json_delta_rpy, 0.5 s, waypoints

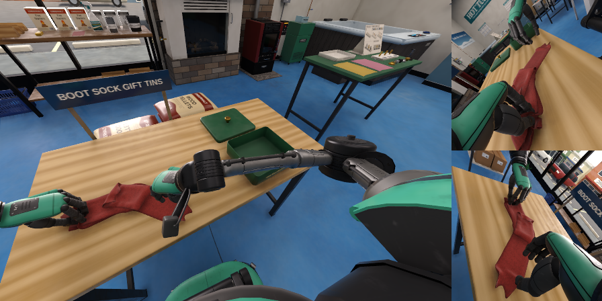R 357 25 71, 4 4 -100, 66 75 6, 40, tips 15 19 124, 21 74 126, 4 74 126, -12 75 122, -27 77 110. L 420 285 18, 6 -19 -98, -24 95 -19, 1, tips 14 -36 125, 22 -51 126, 4 -52 126, -13 -47 122, -27 -49 109. Base. Camera 136 -32 486, 62 -28 -73, -36 -93 5

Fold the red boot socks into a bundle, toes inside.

{"right": {"position": {"x": -0.2, "y": -0.8, "z": -15.2}, "rotation": {"roll": -0.3, "pitch": 0.2, "yaw": 0.1}, "grip": 0.42, "thumb": {"thumb_x": -0.1, "thumb_y": 0.1, "thumb_z": 0.0}, "middle": {"middle_x": 0.0, "middle_y": 0.2, "middle_z": 0.0}, "ring": {"ring_x": -0.6, "ring_y": -0.1, "ring_z": 0.4}, "little": {"little_x": 0.1, "little_y": 0.2, "little_z": 0.0}}, "left": {"position": {"x": -0.9, "y": -0.8, "z": -2.9}, "rotation": {"roll": -0.1, "pitch": 0.2, "yaw": -0.1}, "grip": 0.00, "thumb": {"thumb_x": 5.7, "thumb_y": -38.3, "thumb_z": -19.4}, "index": {"index_x": -3.2, "index_y": 20.8, "index_z": -10.2}, "middle": {"middle_x": 0.5, "middle_y": 11.2, "middle_z": -5.7}, "ring": {"ring_x": 0.1, "ring_y": -0.5, "ring_z": -0.3}, "little": {"little_x": 0.1, "little_y": -0.2, "little_z": 0.0}}, "base": {"forward": -0.1, "left": 0.0, "turn_left": 0.0}}
